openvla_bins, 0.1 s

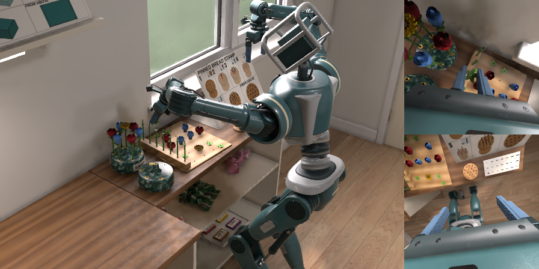R 232 -342 2212, -1 86 51, 61 -40 69, 110. L -200 -63 2153, -45 62 65, 46 -46 76, 23. Base. Camera 1229, 1 -86 -51

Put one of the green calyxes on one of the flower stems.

128 128 128 128 128 128 255 128 134 131 128 128 128 1 128 128 128
